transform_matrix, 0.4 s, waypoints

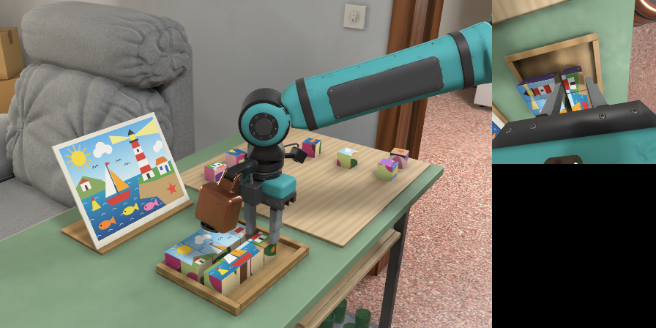R 589 354 65, -1 0 -100, -100 -1 1, 43. Camera 114 1014 577, 56 -72 -42, -79 -62 1
matrix: 0.008 -1.000 -0.005 0.589 -1.000 -0.008 -0.001 0.354 0.001 0.005 -1.000 0.065; gripper: 0.043

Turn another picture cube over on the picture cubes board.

matrix: -0.225 -0.974 0.036 0.583 -0.963 0.228 0.146 0.277 -0.151 -0.002 -0.989 0.105
